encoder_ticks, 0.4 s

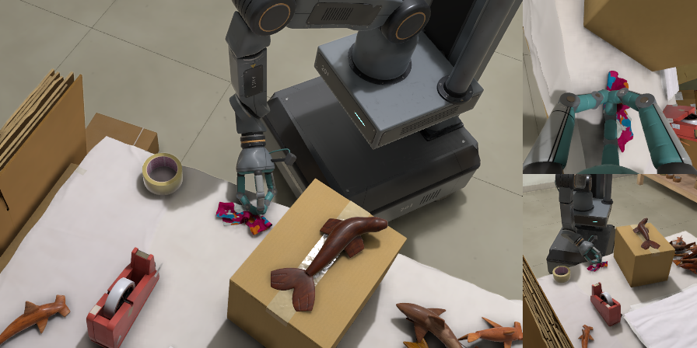R joints 0 62 124 93 69 -145, 500 202 413, 27 79 -55, 91 -1 42, 0, tips 0 -8 143, 4 0 141, -5 5 142. Torso joints 147. Camera 906 801 1708, -30 -45 -84, -89 46 7
2045,2748,3453,3104,2833,398,0,0,-8,143,4,0,141,-5,5,142,147

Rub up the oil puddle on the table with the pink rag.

2026,2761,3331,3068,2788,538,20,0,11,130,-18,-10,122,19,-11,121,147
